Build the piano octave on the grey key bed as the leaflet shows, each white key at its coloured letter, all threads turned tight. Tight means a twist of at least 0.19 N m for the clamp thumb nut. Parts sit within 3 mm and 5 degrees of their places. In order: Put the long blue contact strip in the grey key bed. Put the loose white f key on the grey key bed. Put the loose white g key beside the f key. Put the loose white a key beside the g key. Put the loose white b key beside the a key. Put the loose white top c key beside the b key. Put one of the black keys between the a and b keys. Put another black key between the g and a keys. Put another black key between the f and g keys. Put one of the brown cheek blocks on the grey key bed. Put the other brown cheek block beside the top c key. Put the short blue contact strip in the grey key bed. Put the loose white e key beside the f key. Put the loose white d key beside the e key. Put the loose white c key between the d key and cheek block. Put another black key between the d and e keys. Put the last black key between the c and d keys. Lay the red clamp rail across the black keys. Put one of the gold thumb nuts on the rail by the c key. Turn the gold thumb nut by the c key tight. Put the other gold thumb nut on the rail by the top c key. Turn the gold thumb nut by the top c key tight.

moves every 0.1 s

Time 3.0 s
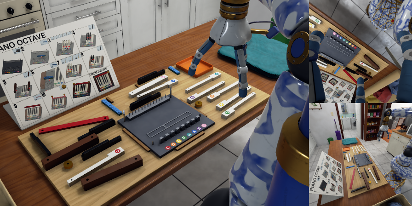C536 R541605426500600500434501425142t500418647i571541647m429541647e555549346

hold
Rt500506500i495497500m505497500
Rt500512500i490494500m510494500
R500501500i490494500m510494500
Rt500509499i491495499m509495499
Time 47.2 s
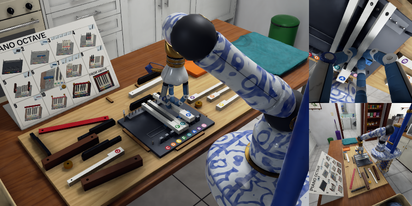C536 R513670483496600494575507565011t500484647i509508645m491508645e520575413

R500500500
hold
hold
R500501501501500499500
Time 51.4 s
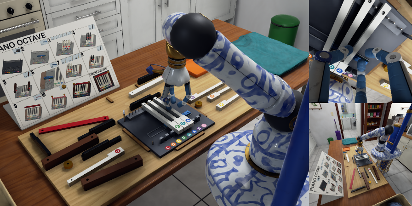C536 R515671486497600495568505573024t500475648i514510645m486510645e520575415

R521493524501473501500t500503498i504501501m496501501e508490523
R525495529502466501500e510488530
R528498534503462501500m497500501
R531499537503459500500t500501500i502500501
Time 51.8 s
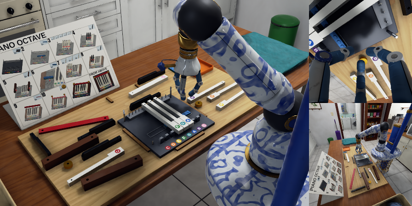C536 R524669496498600496533504594026t500478647i517511646m483511646e525570428

R532500537503457500500
R531501536503458500500e515495537
R529504534502461500500e512499534
R525506530502465500500e511501532
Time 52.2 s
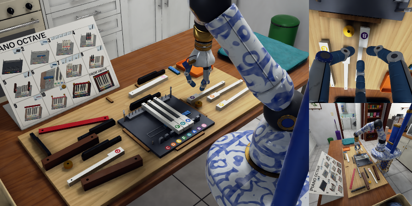C536 R539670512499600498471501596027t500478647i519511647m482511647e533567445

R520509524502472500500
R515511518502479499500
R509512511501488499500
R504510504501495500500
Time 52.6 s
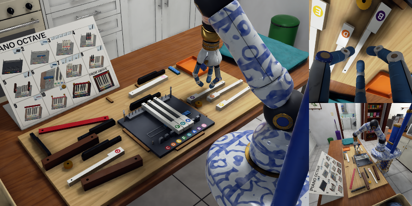C536 R547675522500600499436501577027t500479647i519511647m482511647e536569454

R502505501
R501501500
R500500500500500500500
hold
R500501500
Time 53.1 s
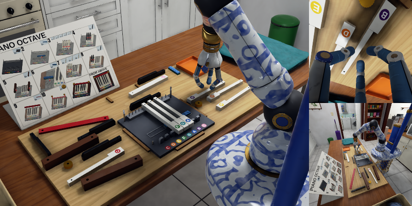C536 R548676522500600500435500576027t500479647i519511647m482511647e536569455

R500505500
R500509500
R500510500500499500500
R500509500
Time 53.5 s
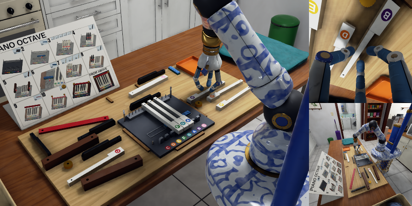C536 R548680522500600500434500575027t500479647i519511647m482511647e535570457

R500507500
R500504500
R500502500
hold
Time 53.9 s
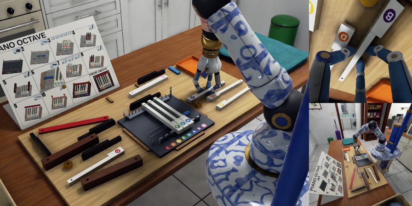C536 R548682522500600500434500575027t500479647i519511647m482511647e535571458

hold
Rt500503500i497498500m502499500
Rt500505500i495497500m504497500
Rt500505500
Rt500505500i495497500m505497500
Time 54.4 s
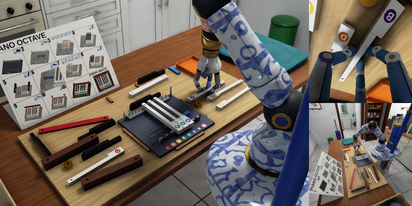C536 R548682522500600500434500575020t500482647i515509647m484509647e535571458

Rt500500499i495497500m505497500
Rt500503498i496497498m504498498
Rt500507497i493495496m507496496
Rt500509496i494495495m506496495
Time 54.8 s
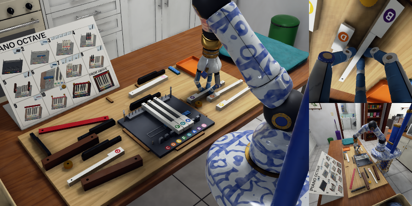C536 R548682522500600500434500575015t500482646i512507646m488508646e535571458

Rt500509497m505495497
Rm503495498
Rt500507497
Ri494495497m505496497
